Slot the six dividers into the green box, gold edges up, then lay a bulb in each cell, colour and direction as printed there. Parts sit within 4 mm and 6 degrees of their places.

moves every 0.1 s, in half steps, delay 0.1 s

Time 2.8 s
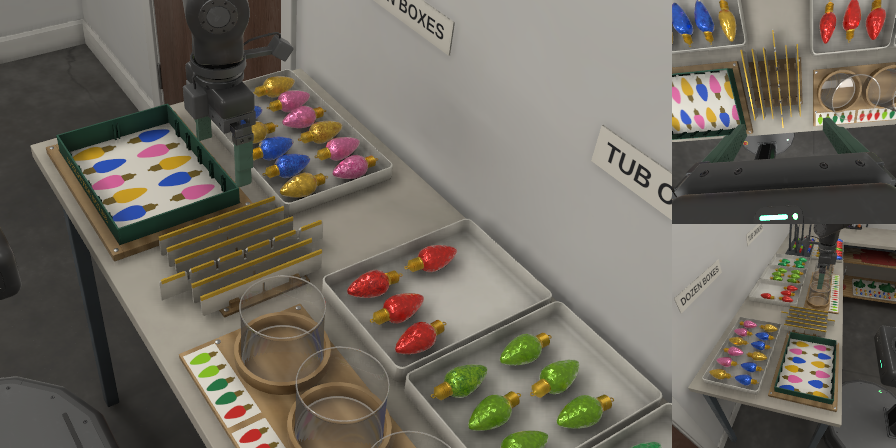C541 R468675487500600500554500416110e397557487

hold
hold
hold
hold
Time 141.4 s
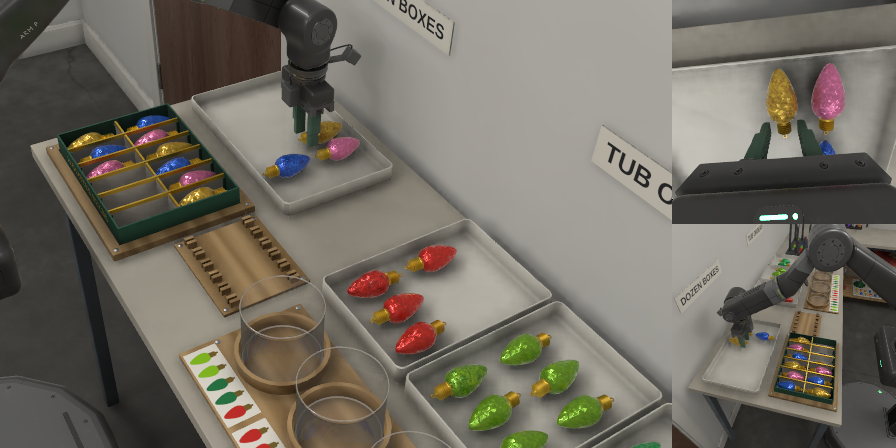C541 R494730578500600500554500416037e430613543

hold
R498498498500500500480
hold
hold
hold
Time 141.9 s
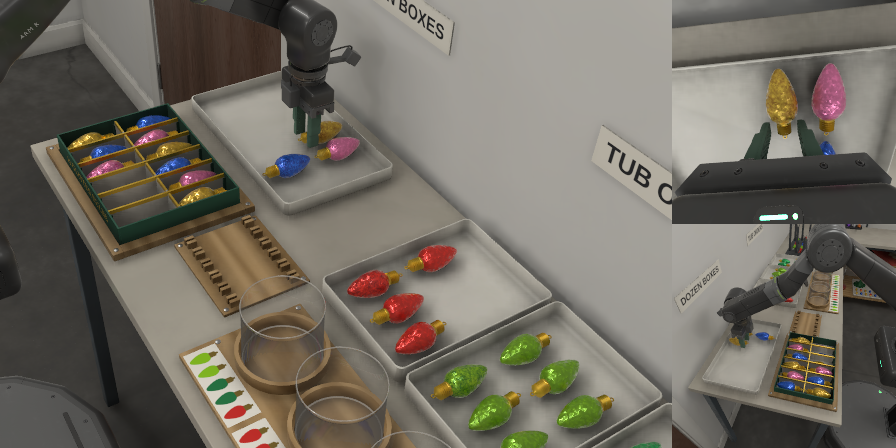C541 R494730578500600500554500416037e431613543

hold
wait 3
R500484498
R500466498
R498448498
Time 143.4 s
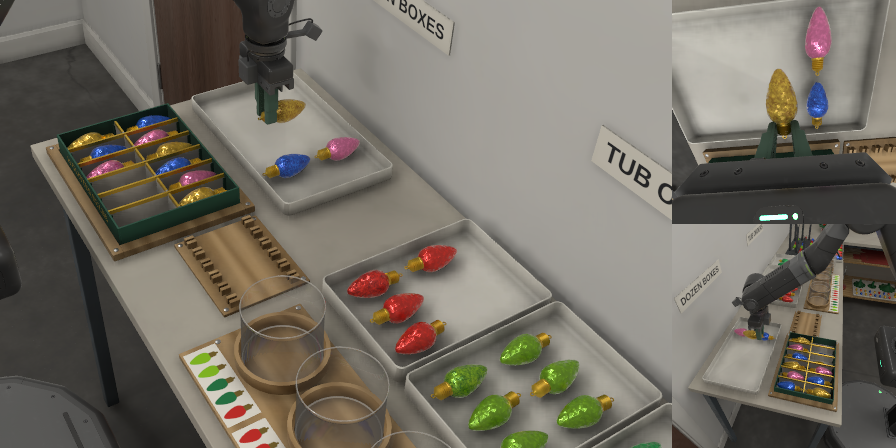C541 R474713567500600500554500416019e417588535

R391498438
R391498438
R389500438
R391500438
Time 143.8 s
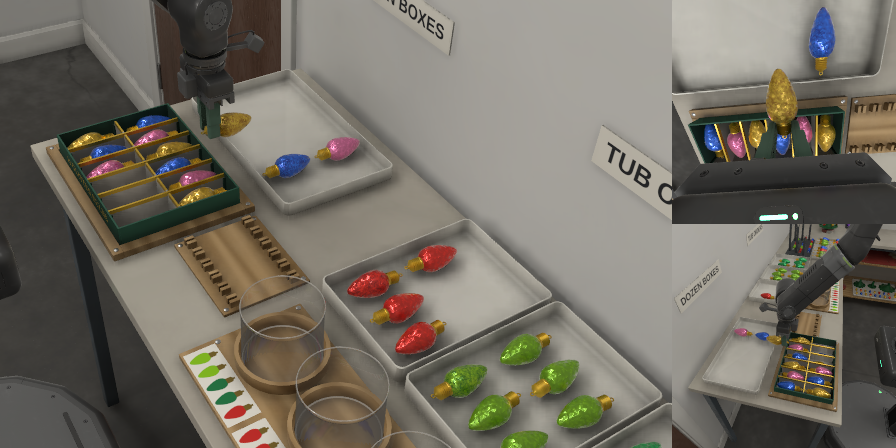C541 R454712555500600500554500416019e405576530

R393500439
R400500443
R408502447
R419506454
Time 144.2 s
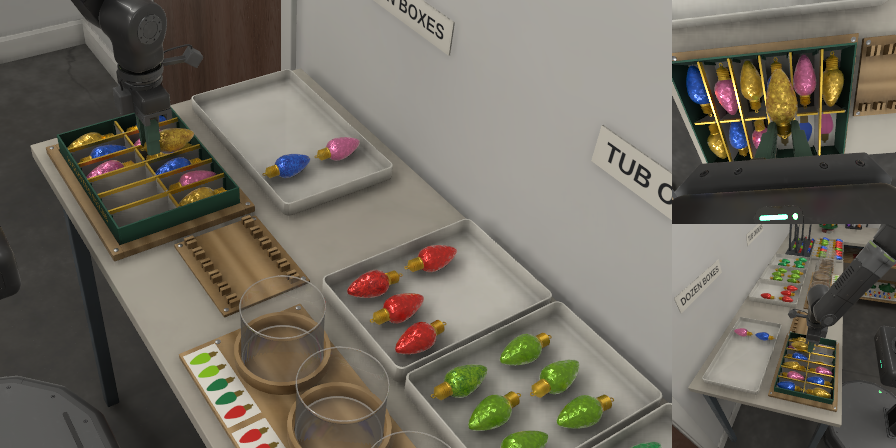C541 R428713541500600500554500416019e395568526

R430510461
R452516472
R472520484
R487514494
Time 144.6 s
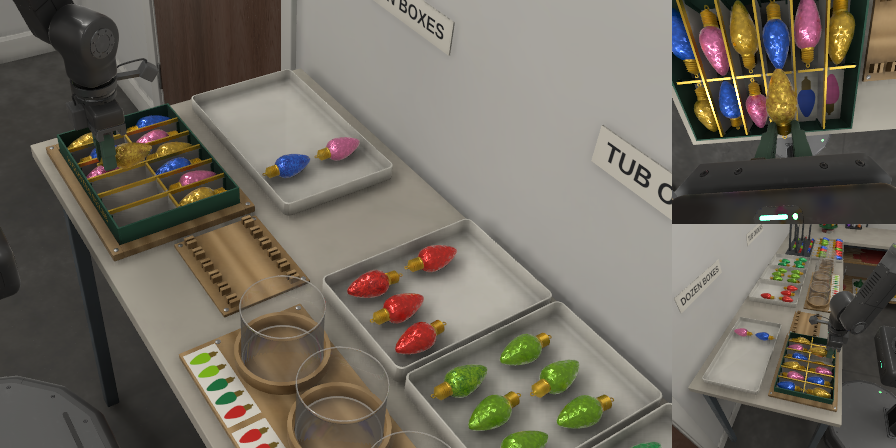C541 R413715532500600500554500416019e390567527

hold
R500500498
hold
hold
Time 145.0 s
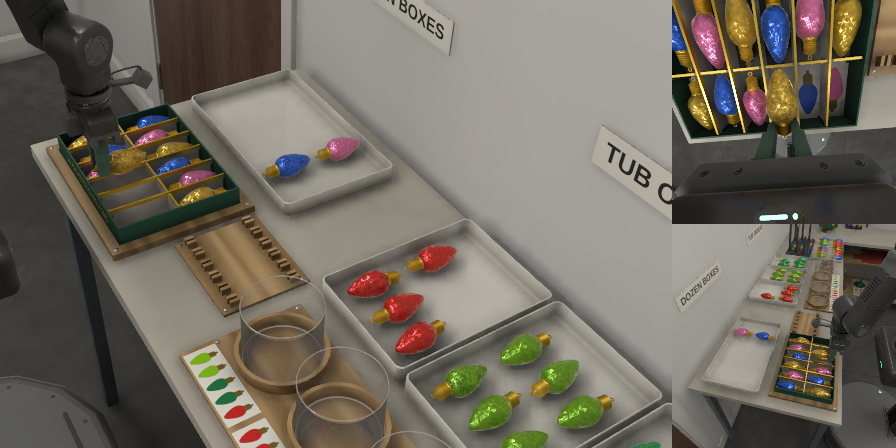C541 R411717532500600500554500416019e390568529

hold
hold
R500500498
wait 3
R500512498
R500526498
R500536500
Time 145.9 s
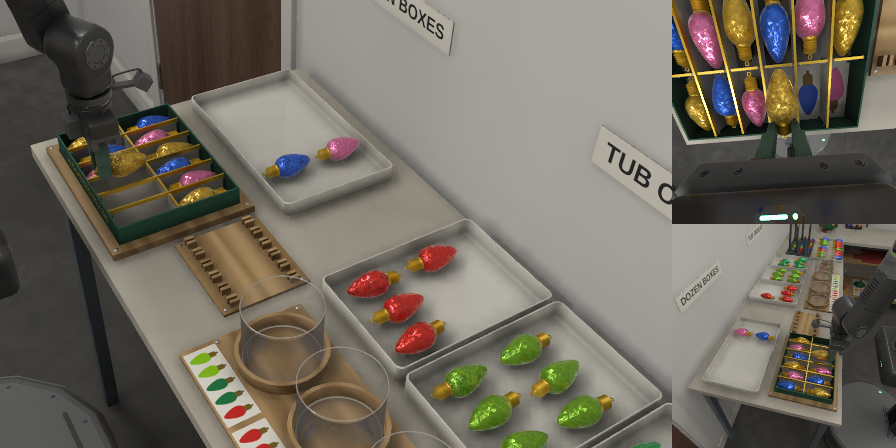C541 R411719531500600500554500416019e391569530

R500538500
R500534500
R500528498
R498524498
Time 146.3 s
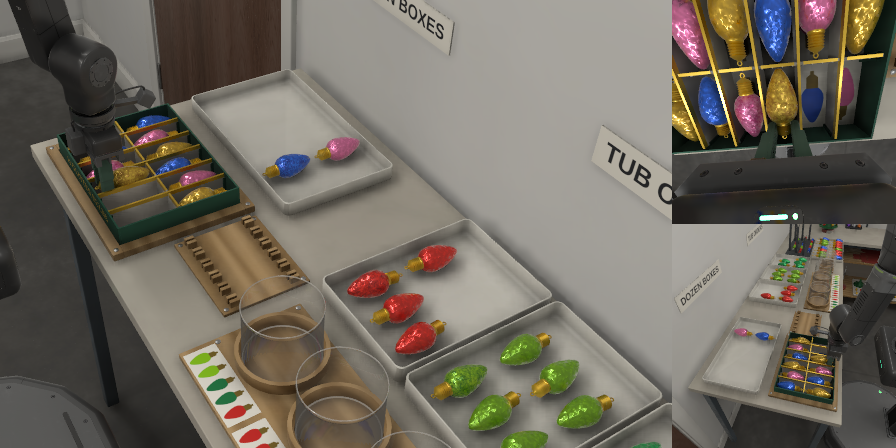C541 R411727532500600500554500416019e396576538

R498518498500500500503
R500508498
hold
hold
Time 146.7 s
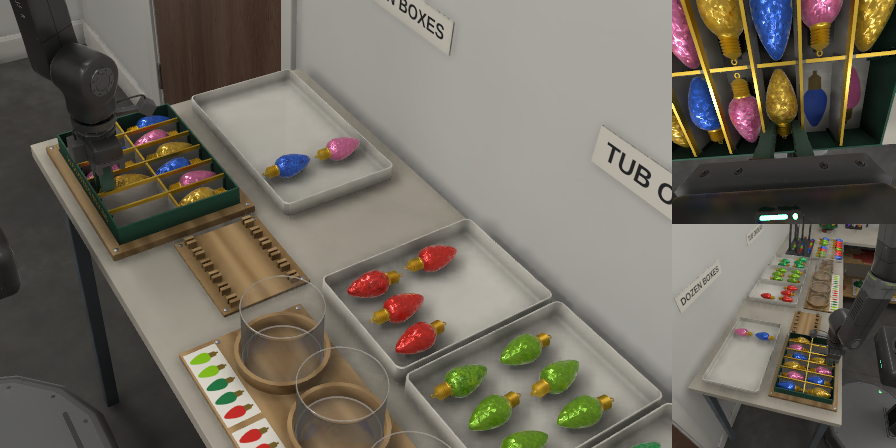C541 R411730531500600500554500416022e399580541

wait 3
R500486500
R500470500
R498452498
R502442498
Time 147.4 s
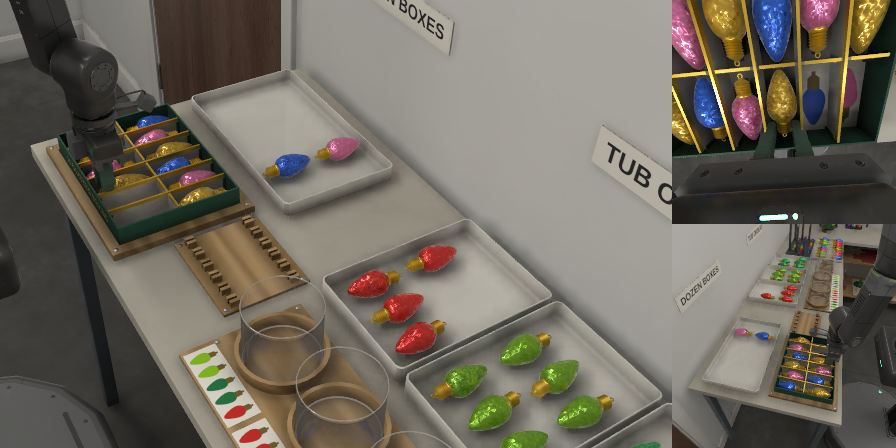C541 R412727532500600500554500416022e397577539

R521440503
R546446512502500500516
R577462520
R600476527
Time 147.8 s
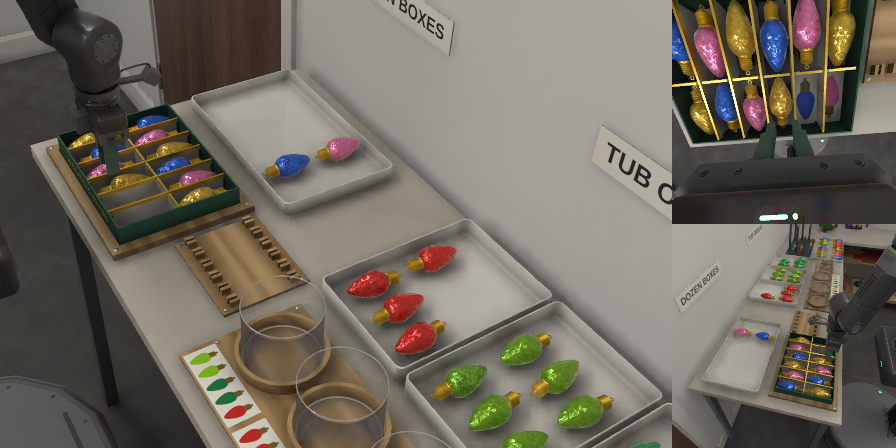C541 R416715533500600500554500416022e392567526

R611488532
R615494531
R617498531
R615500531
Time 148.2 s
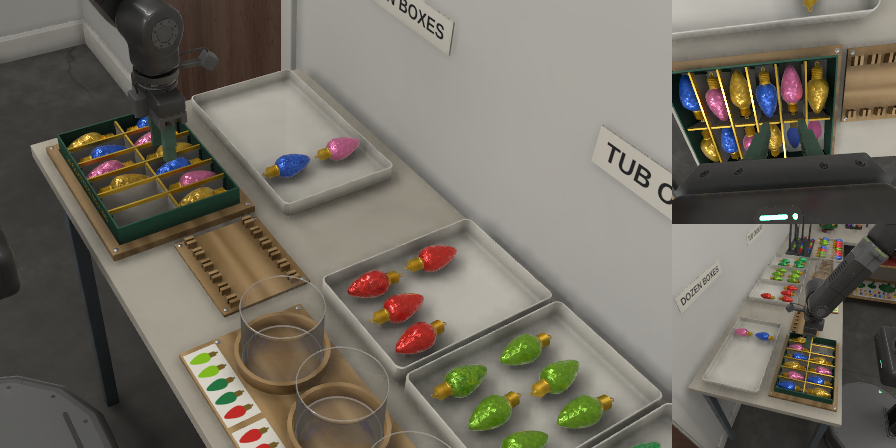C541 R436711539499600501554501416038e401570523

R611502530
R607502528
R598506525500500498500
R586512523
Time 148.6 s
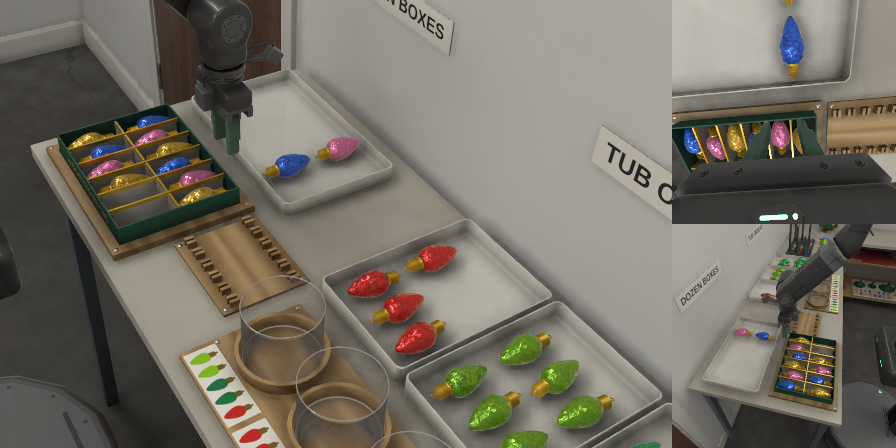C541 R464712546499600500554501416038e414578525

R565524518
R542530513
R521528505
R504522501
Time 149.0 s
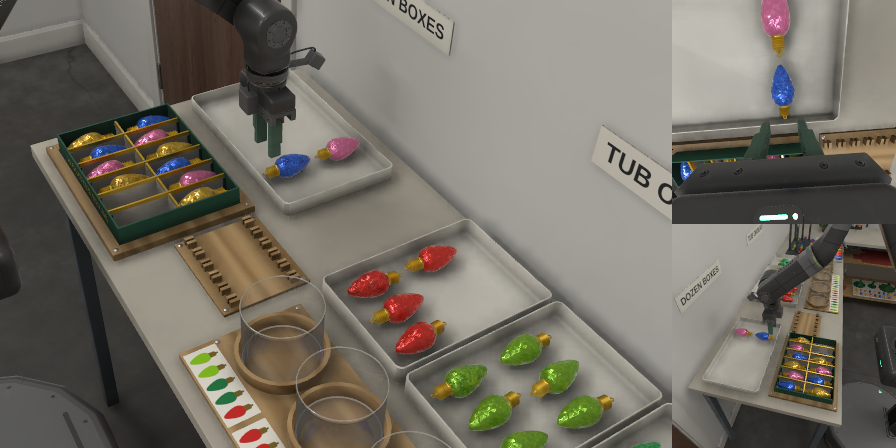C541 R479717550500600500554500416038e423588528

R498514498
R498508498
hold
hold
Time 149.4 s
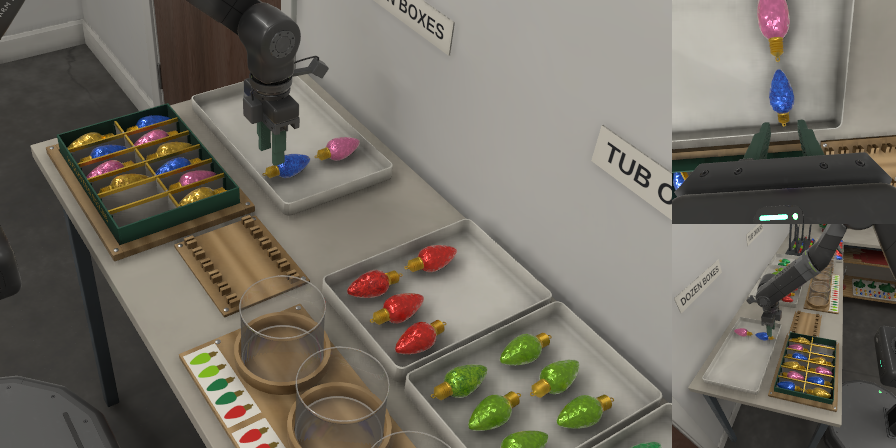C541 R480720551500600500554500416038e425591529

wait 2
R498514500
R498528500
R500532500
R500528500
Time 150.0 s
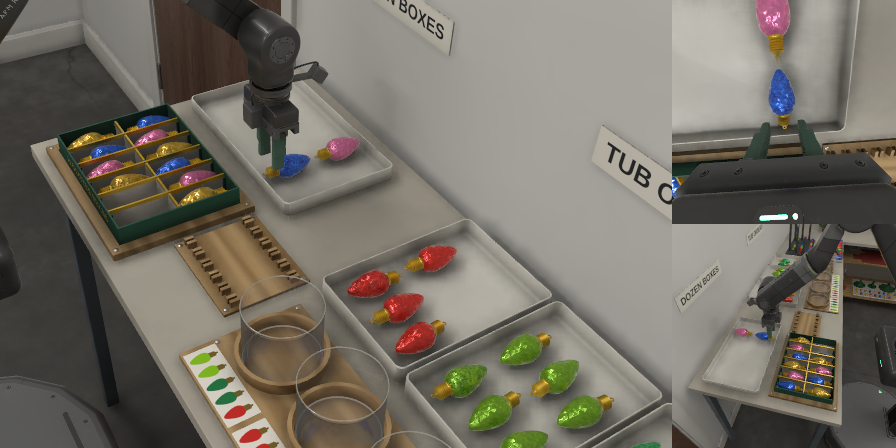C541 R480724551500600500554500416038e426593530

R498526498
R498520498
R498512498
hold
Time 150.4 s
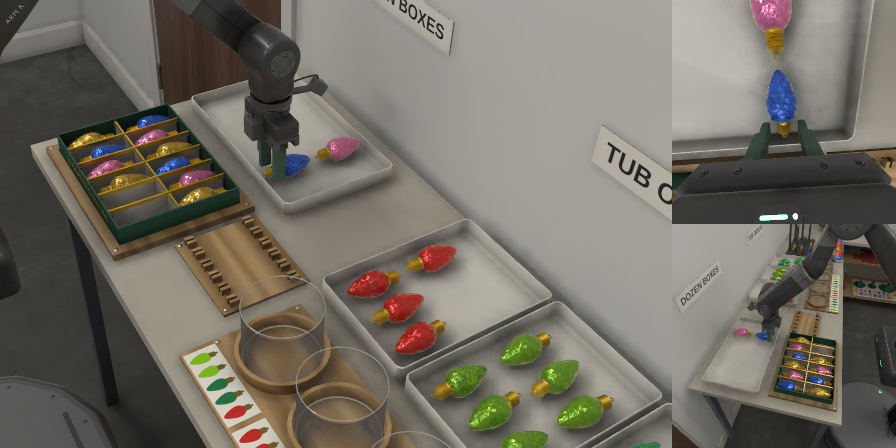C541 R480730551500600500554500416038e428596532

hold
R500498500500500500479
hold
R498498498
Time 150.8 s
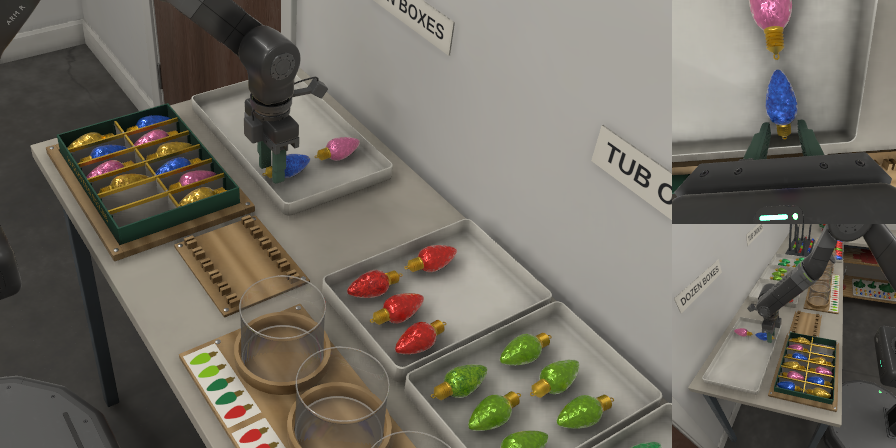C541 R480730551500600500554500416038e428597532

R498498498
hold
hold
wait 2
R498484498
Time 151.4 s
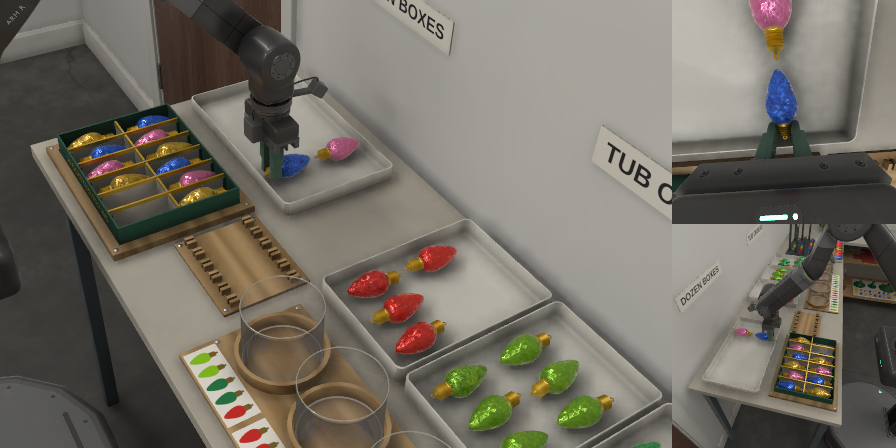C541 R480730551500600500554500416019e428597532

R498466498
R500448498
R498440498500496500500
R485442494500474500500
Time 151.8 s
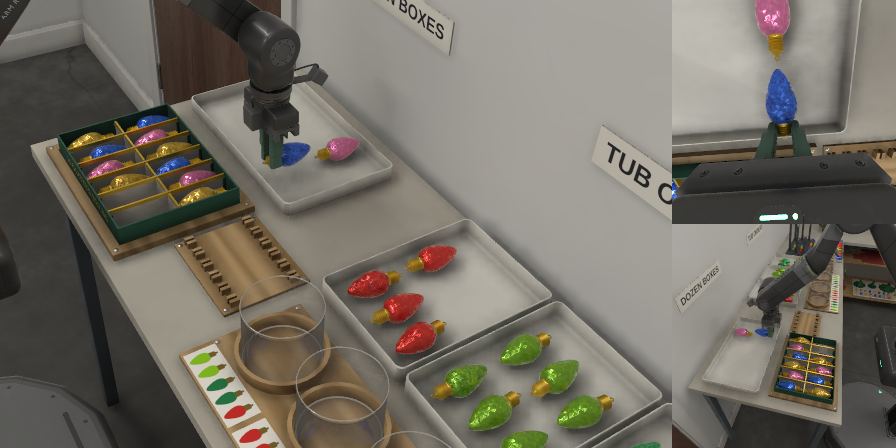C541 R480722551500600500554500416019e426593530

R470452488500446500500
R455468480500420500500
R445480477500402500500
R440490476500396500500
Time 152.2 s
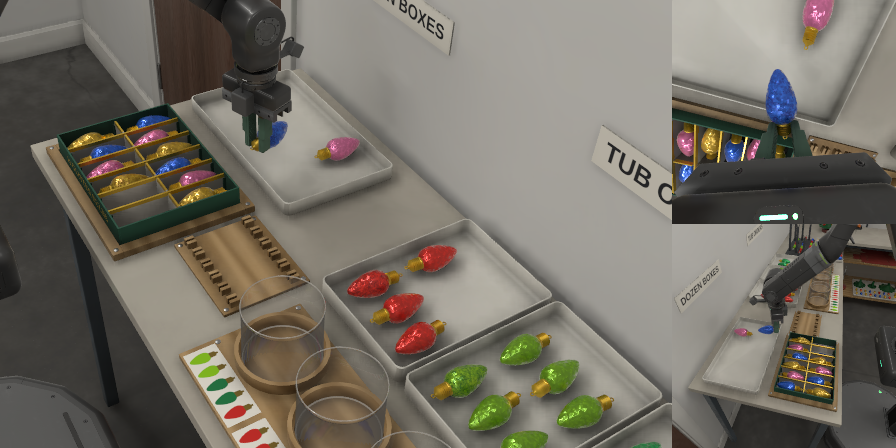C541 R473713547500600500586500449019e419584526

R440494474500394500500
R440498474500392500500
R440498474500392500500
R440500474500394500500
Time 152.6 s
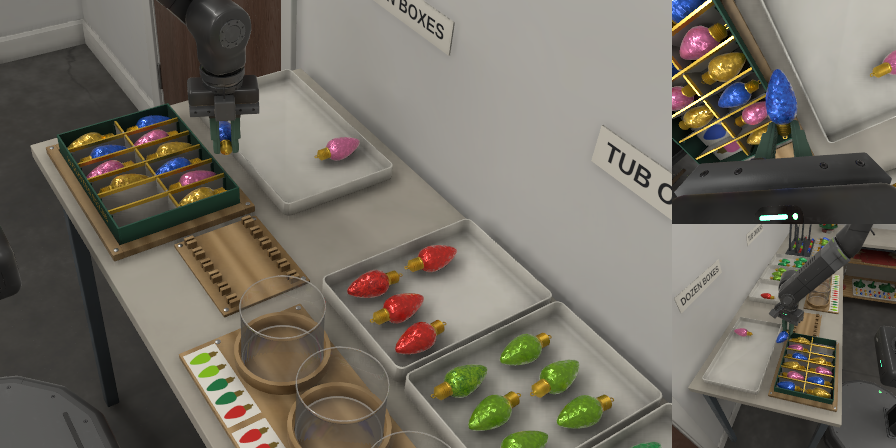C541 R460713542500600500596500527019e413577524

R440498476500394500500
R442498475500394500500
R442500473500392500500
R440502474500392500500
